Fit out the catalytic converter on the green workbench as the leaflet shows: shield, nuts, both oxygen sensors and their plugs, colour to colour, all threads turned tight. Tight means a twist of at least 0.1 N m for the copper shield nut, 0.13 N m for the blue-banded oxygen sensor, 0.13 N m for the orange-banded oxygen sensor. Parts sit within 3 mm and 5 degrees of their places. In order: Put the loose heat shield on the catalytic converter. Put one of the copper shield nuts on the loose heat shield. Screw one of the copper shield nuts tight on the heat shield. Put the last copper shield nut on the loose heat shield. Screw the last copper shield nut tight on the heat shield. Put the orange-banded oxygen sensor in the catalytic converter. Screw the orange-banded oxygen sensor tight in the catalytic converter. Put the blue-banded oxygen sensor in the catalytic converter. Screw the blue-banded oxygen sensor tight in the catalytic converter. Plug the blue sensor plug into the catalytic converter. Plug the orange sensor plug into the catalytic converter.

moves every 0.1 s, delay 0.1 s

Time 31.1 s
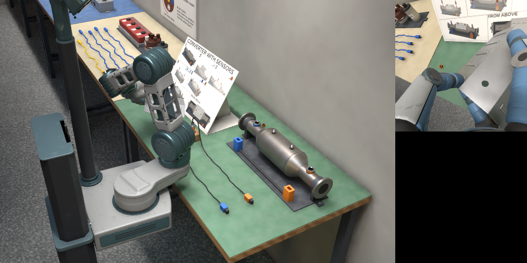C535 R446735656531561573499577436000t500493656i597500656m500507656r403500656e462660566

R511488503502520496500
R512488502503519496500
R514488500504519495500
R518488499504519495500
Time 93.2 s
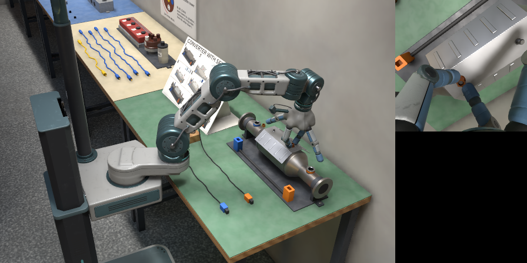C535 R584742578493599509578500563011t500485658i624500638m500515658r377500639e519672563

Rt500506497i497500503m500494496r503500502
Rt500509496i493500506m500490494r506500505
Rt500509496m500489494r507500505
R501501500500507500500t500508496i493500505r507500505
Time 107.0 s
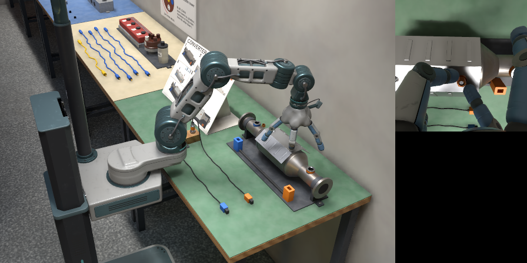C535 R584743578500600500473500404022t500480656i607500651m500520656r393500651e512669577

Rt500493502i513500491m500507502r487500491
Rt500499500i513500490m500499500r488500490
Rt500508496i504500496m500487494r495500496
R501502500t500517492i496500503m500474487r503500502
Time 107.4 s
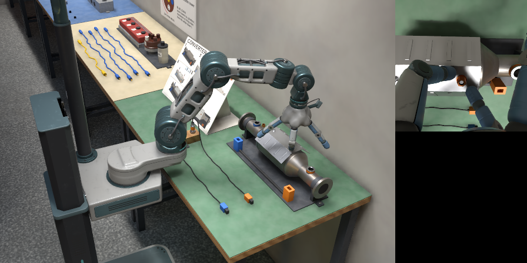C535 R584743578500600500473500404025t500478656i621500641m500521656r379500641e512669577

Rt500522488m500468480r507500505
Rt500513493i493500505m500479487r507500505
Rt500505498i493500505m500489494r507500505
R500502501500498500500t500495504i493500505m500502502r507500505
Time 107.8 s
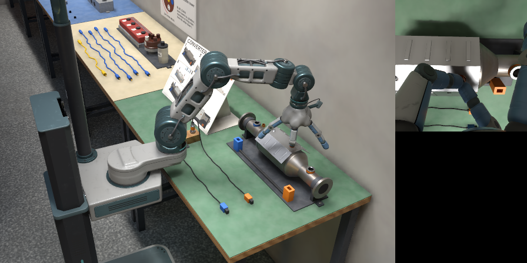C535 R584742578500600500473500404000t500491650i613500647m500507650r387500646e512669577

R500502501500483500500t500494504i493500505m500504503r507500505
R500501501500463501500i493500504r507500504
R501502500500451501500t500497502i493500504r507500504
R501502500500448500500t500500501i492500504m500501502r508500504
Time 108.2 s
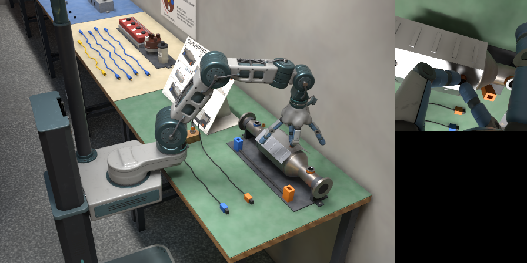C535 R584742578500600500516500401005t500485654i605500652m500509651r395500652e512669576

R500503501500447499500t500501500i492500504r508500504
R500503501501448500500t500499501i495500502m500505503r505500503
R501503501501464500500t500499501i501500499m500505503r499500500
R501503501500484500500t500500501i504500498m500503502r496500498
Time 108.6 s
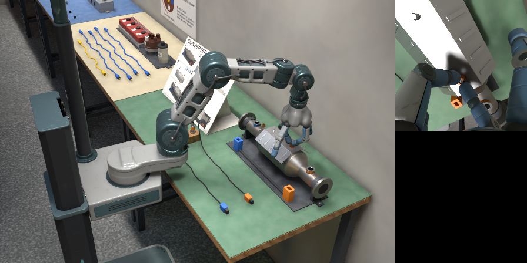C535 R584742578501600500574500432005t500485655i599500655m500509651r401500655e512668573

R500503501500498501500t500502499i503500499m500502502r497500498
R500502501500504501500i501500500m500499501r500500499
R500503500500505501500t500503499i498500501r503500501
Rt500499501i499500501m500504503r501500501
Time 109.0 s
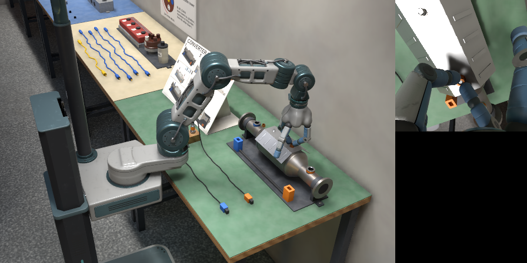C535 R584742578500600500573500431004t500486655i601500654m500509651r399500654e512668573

Ri503500499m500504503r497500499
Ri505500497r494500497
Ri506500497m500503502r494500497
Rt500501500i507500496r492500496
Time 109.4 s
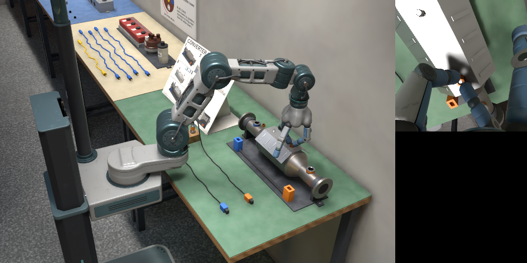C535 R584742578500600500572500431006t500485655i605500652m500510652r395500652e512668573

Ri508500495m500501502r492500495
Ri507500495m500502502r492500495
Ri506500495r494500495
R499503500500503500500i505500496r495500496
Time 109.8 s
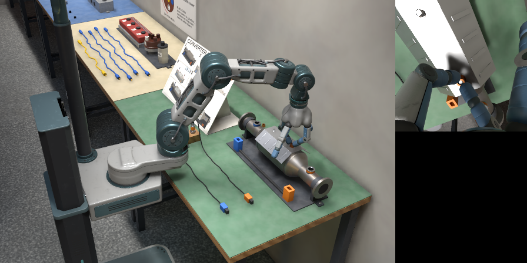C535 R584742578500600500572500431006t500485656i613500647m500510653r386500647e512668573

R499503500500510500500r495500496
R499503501500520501500i503500498r495500496
R500504501500531501500
R500504500500539501500m500501501
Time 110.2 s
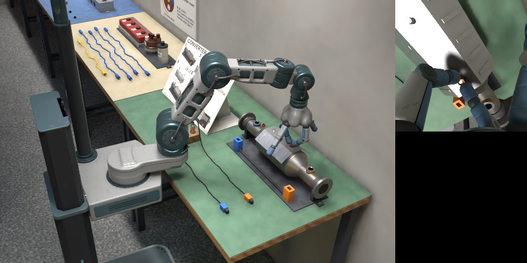C535 R584742578500600500551500414006t500485656i617500644m500511653r381500642e512668574

R499503500500543501500
R498504500500544501500
R499504500500544500500
R499503501500537500500
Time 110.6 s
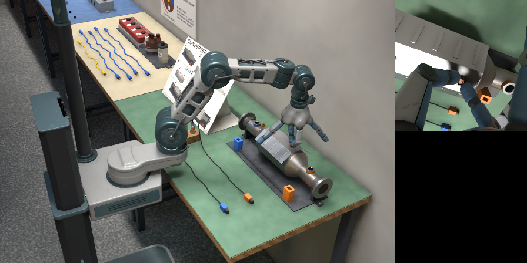C535 R584742578500600500491500400007t500485656i618500644m500511653r380500642e512669576

R500503501500521500500
hold
hold
Rt500498500m500501500
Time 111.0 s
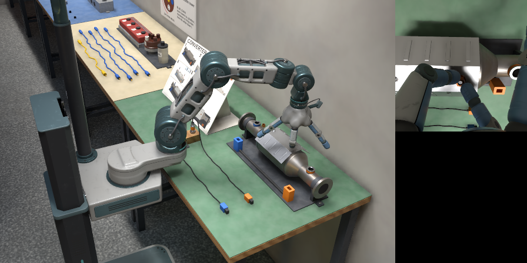C535 R584742578500600500472500404008t500485656i618500644m500512654r380500642e512669577

Rt500497500m500503500
hold
hold
hold
Rt500498501
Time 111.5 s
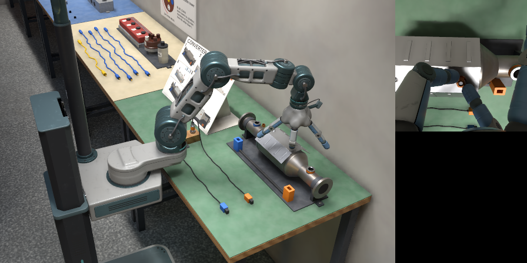C535 R584743578500600500473500404014t500483655i618500644m500515654r380500642e512669577

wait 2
Rt500497501i506500495m500505502r496500496
Rt500501500i503500498m500500501r498500498
R500500500500492500500t500503499i495500504m500495499r503500502
R500499500500473501500t500504498i493500505m500493497r507500506
R500499500500457501500t500495502i501500499m500505503r497500498
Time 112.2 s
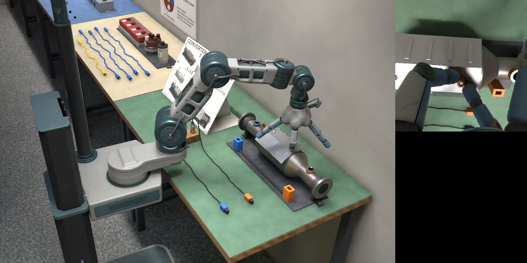C535 R584743578500600500489500401011t500485655i616500645m500515655r381500642e512669577

R500499500500450500500i508500493m500507504e501497491
R500500501500449499500t500494503m500509504
R500500499501449499500m500504502
R500501500501457500500t500504500m500496500
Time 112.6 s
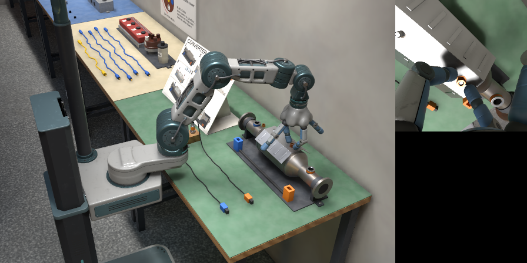C535 R584742578501600500559500419023t500479657i624500638m500521658r376500639e512668573

R500501500500476500500t500505500
R500501500500492500500t500505500m500495500
Rt500505500m500495500
Rt500505500m500495500
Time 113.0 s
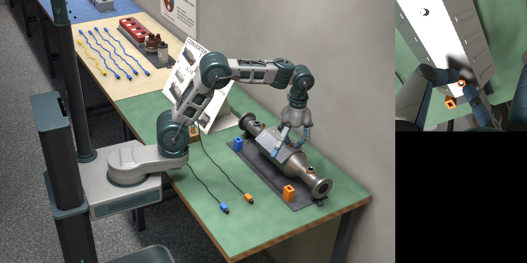C535 R584742579501600500575500434013t500485657i624500638m500516658r376500638e512667572

Rt500505500m500500499
Rt500502499m500497498
Rt500504497i497500503m500492496r502500501
Rt500506496i493500506m500486493r505500505
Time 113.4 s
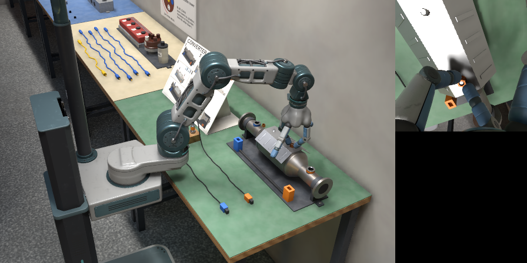C535 R584742579501600500575500434010t500487657i624500638m500515657r377500639e512667572

Rr507500506
R500501500500501500500t500507496i493500506r507500505
R500501500500504500500i493500505r507500505
R500501500500505500500i493500505r507500505
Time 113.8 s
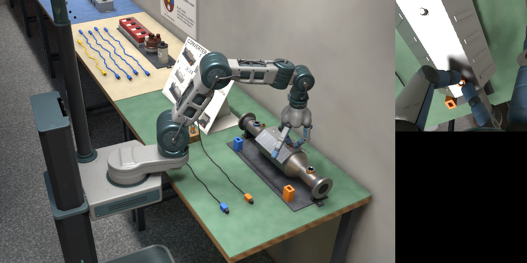C535 R584743578501600500573500432008t500487657i616500645m500514657r385500645e512667572

Ri493500505r507500505
Ri493500505r507500505
Ri493500505r507500505
Ri494500504r507500504
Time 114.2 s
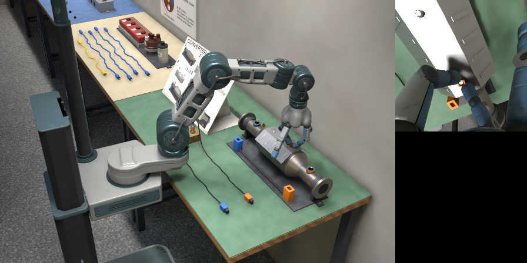C535 R584743578501600500572500430008t500487657i608500651m500514657r392500651e512667572

Rt500508496i498500501m500486493r506500503
Rt500517490i503500498m500474483r501500500
R500501500500500501500t500527482m500461469r501500501
Rt500529479i500500499m500458464r502500501
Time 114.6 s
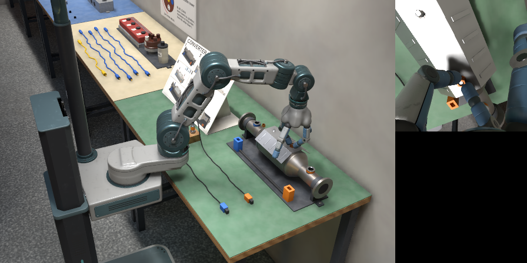C535 R584743578500600500572500430006t500488656i607500651m500513656r396500653e512668573

R500500500500501500500i498500501r505500502
R500501500500507500500i497500502r503500501
R500501500500515500500i494500503m500458464r503500501
R500501500500526500500i496500502r502500501
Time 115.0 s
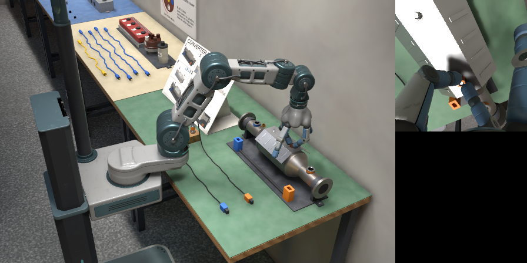C535 R584743579500600500564500424006t500488656i605500653m500513656r401500655e512668573

R500501500500536500500
R500501500500542500500i497500501
R500501500500543500500
R500501500500544500500i496500502
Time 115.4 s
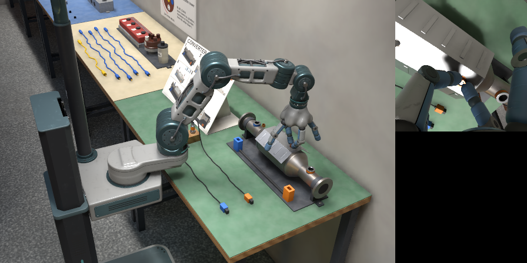C535 R584743579500600500515500401006t500489655i600500655m500513656r402500655e512668575

R500502500500543501500
R500502500500530501500
R499506500500513501500t500521485m500465470
Rt500516489i505500497m500472478r495500498
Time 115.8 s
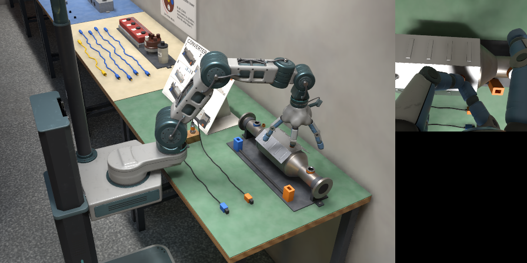C535 R584742578501600500473500404000t500493653i597500656m500508654r402500656e512668576

Rt500501498i515500491m500492493r486500492
R499506501t500488504i519500489m500511503r480500488
Rt500484505i519500487m500516504r482500488
R499505501t500482506i515500488m500518505r485500489
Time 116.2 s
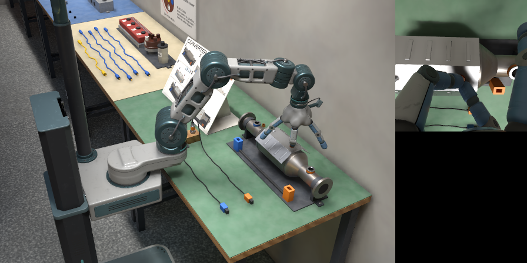C535 R584742578500600500473500404007t500486655i615500646m500511653r385500646e512668576

Rt500486504m500517505r491500492
Rt500495502m500507502
Rt500497501
Rt500506498i499500500m500491497r501500500
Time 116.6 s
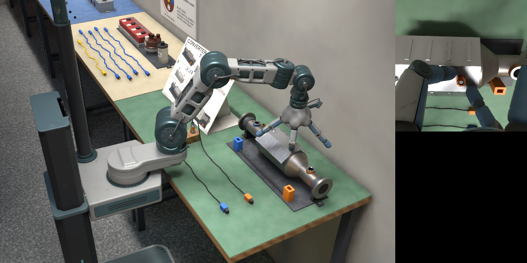C535 R584742578500600500473500404029t500476657i624500639m500524657r376500638e512668576

Rt500513494i496500503m500479490r504500504
Rt500519490i493500506m500471484r507500506
Rt500496502i502500498m500505503r498500499
Rt500491505i504500497m500510505
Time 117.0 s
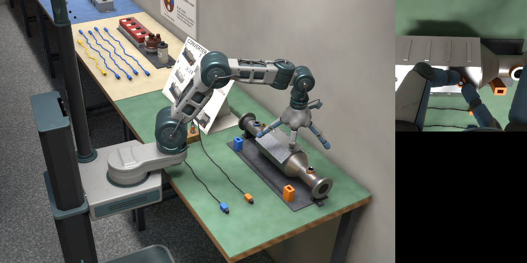C535 R584743578500600500473500404010t500485654i619500642m500514653r381500642e512669576

Rt500490505m500512505
Rt500491503m500511503
R500499500t500492502m500510502
R500496501t500493502m500508502
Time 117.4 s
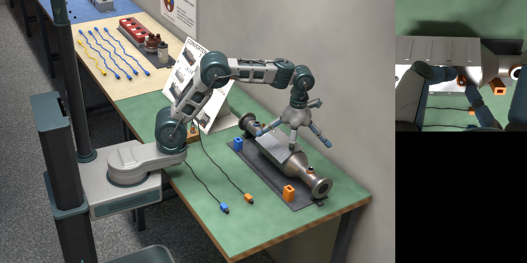C535 R584742578500600500473500404031t500475658i624500638m500526658r376500638e512668576

R497491504500498500500m500504501
R494487510500494500500t500501499m500498499
R490485520500488500500t500503499m500496499
R488486529500482500500t500504499m500496499
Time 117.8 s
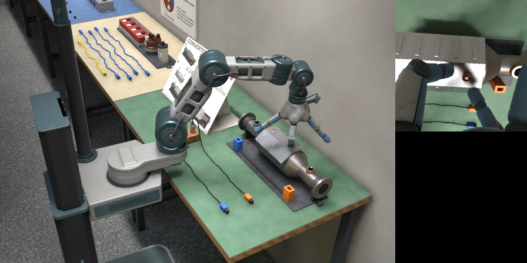C535 R582738583500600500482500402036t500473658i624500638m500528658r376500638e510667578

R486491538500475500500
R486496545500470500500m500498500
R488500549500467500500
R489503550500466500500
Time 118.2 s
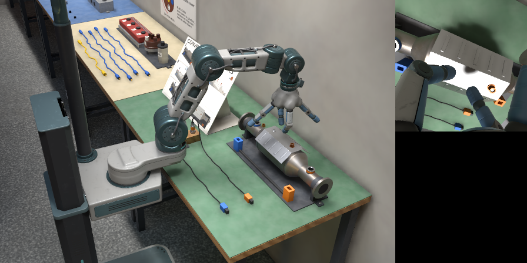C535 R576735601500600500523500403030t500476658i624500638m500525658r376500638e506666585

R490505549500466500500
R490507549500466501500
R491509550500466501500
R492511549500466500500
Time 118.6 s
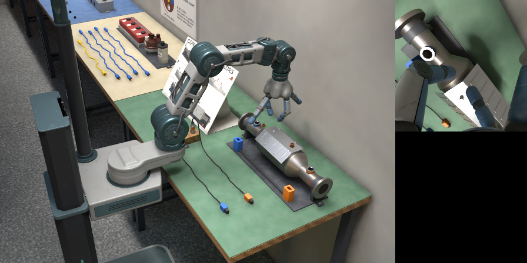C535 R572738622499600500567500426030t500476658i624500638m500524658r376500638e506668594

R493514548500466499500
R494516548501466500500
R495520546501466500500
R496524543501466500500
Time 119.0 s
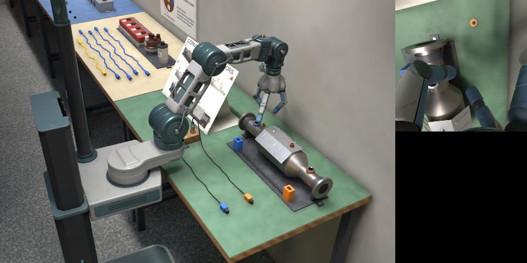C535 R570745642500600500595500467030t500476658i624500638m500524658r376500638e509673604

R497529540500467500500
R499533536500467500500
R501534528501470499500
R503532520501475499500
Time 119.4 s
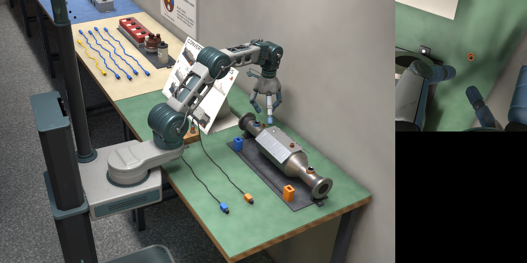C535 R569758657499600499599501515030t500476658i624500638m500524658r376500638e513682613

R503525512501482500500
R502518507501489500500
R501509503501495499500
R500502501500498499500
